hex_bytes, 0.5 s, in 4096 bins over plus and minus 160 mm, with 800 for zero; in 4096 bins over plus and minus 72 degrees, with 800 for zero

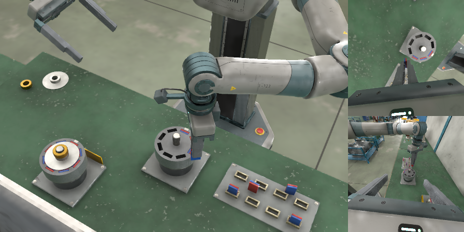R -202 617 794, 74 51 -43, -53 5 -84, 128. L 57 784 570, 0 100 0, -14 0 99, 9. Camera 936, 0 75 66, 100 0 0

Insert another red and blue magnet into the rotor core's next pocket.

7FD8007FB8008008000008DE8A68818027F67A5FFF
